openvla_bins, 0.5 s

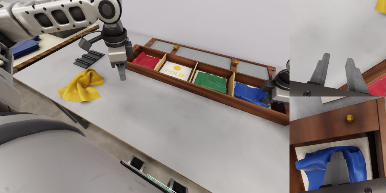R 500 20 470, 29 52 80, -41 82 -39, 0. L -83 -86 429, 0 60 80, -17 -79 59, 30. Base. Head 28 52. Camera 408, 0 -62 -79

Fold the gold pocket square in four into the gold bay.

127 128 128 128 128 128 0 72 138 137 124 106 99 71 128 128 128 128 128
